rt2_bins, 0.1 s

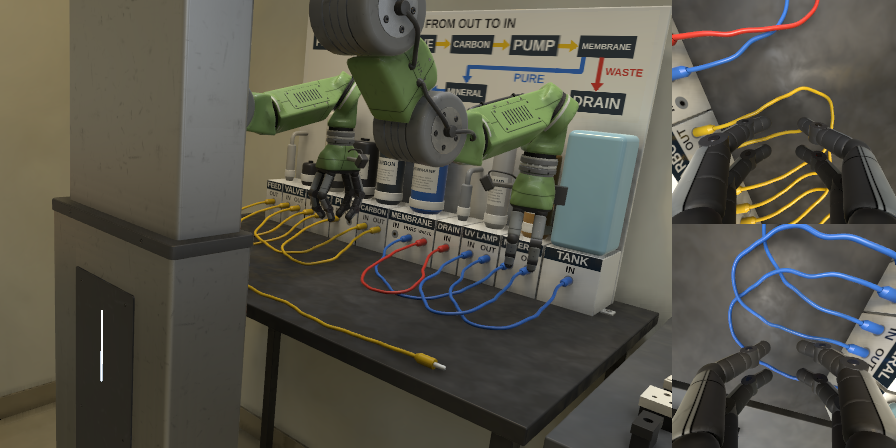R 456 -252 105, 1 2 -100, 93 36 1, 28, tips 19 -22 146, 18 22 147, -18 22 147, -18 -22 147. L 443 167 103, 1 -2 -100, -97 26 -2, 28, tips 18 22 147, 18 -22 147, -18 -22 147, -18 22 147. Base. Camera -514 -639 351, 75 63 -21, 65 -75 9

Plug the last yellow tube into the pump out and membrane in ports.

0 124 121 126 129 129 111 198 128 128 128 128 128 128 128 128 128 128 128 128 126 132 126 127 129 141 199 128 128 128 128 128 128 128 128 128 128 128 128 128 128 128
